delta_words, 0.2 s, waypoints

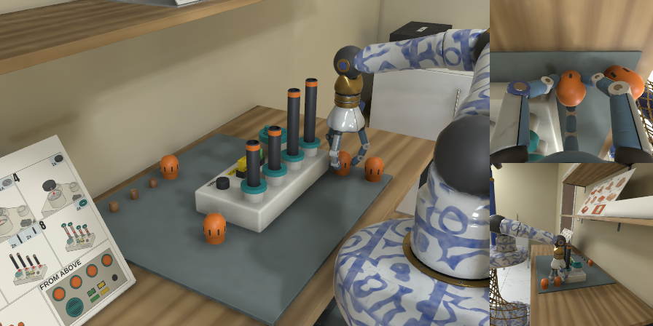R 234 569 1147, 0 100 0, 45 0 -89, 40, tips 0 -29 146, 23 13 146, -25 14 146. Base. Camera 1433, -1 45 89, 100 2 0

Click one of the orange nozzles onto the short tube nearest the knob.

R up 10 near 2 tipaway 0 close 16t500526488i467481479m533482480
